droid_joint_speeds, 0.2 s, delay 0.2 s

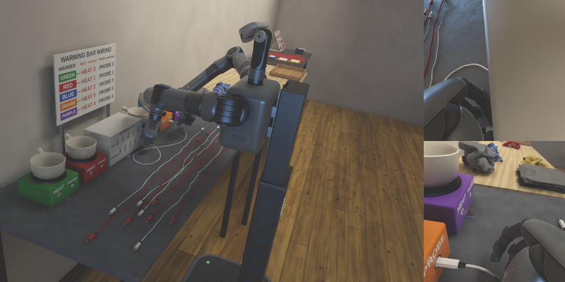R joints 90 78 -122 103 -123 67 -7, 507 -417 34, 44 -3 -90, -25 -96 -10, 9, tips 17 29 107, 26 64 109, 6 43 74, -13 40 66. L joints 88 7 -98 49 -88 82 -6, 560 -88 33, 30 -28 -91, 31 -88 37, 0, tips 14 -37 107, 25 -55 109, 6 -45 63, -14 -43 56. Torso joints 699. Base. Camera -208 1378 827, 25 -88 -41, -93 -33 13

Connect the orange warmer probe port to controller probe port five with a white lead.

[0.00, -0.01, 0.00, -0.01, 0.00, 0.00, -0.01, 0.91, 0.000, 0.000, 0.000, 0.000, 0.000, 0.000, 0.000, 0.000, 0.000, 0.000, 0.000, 0.000, -0.01, -0.09, 0.01, -0.20, 0.01, 0.01, -0.12, 1.00, 0.000, 0.000, 0.000, 0.000, 0.000, 0.000, 0.000, 0.000, 0.000, 0.000, 0.000, 0.000, 0.000, 0.000, 0.000, 0.00]
